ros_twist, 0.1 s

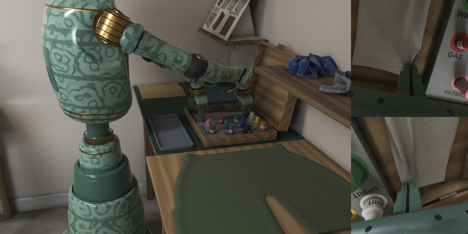R 642 -155 34, 25 16 -95, 18 96 21, 2. L 442 -116 32, 15 -3 -99, -18 -98 0, 2. Base. Camera -202 -1395 630, 35 86 -38, 93 -38 -1

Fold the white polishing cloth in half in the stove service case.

right_twist: {linear: {x: 0.000, y: 0.023, z: 0.043}, angular: {x: 0.01, y: -0.06, z: 0.07}}
right_gripper: {position: 0.000}
left_twist: {linear: {x: 0.014, y: 0.028, z: 0.047}, angular: {x: 0.00, y: 0.08, z: 0.07}}
left_gripper: {position: 0.000}
cmd_vel: {linear: {x: 0.000, y: 0.000}, angular: {z: 0.00}}
